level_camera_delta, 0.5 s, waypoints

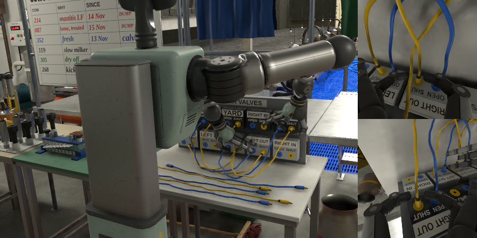R 428 491 1469, -12 92 37, -83 -29 46, 23, tips 0 -21 129, 23 102 129, 0 19 131, -23 103 129. L 213 606 1587, 40 88 25, -82 22 53, 25, tips 0 21 129, 23 -102 129, 0 -22 130, -23 -103 129. Base. Camera 668, -2 27 96, 100 6 0

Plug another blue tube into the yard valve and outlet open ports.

R436542387496531497499t500501500i500500500m500500500r500500500 L428427394497468503498t500500500i500500500m500503501r500499500 B500500500
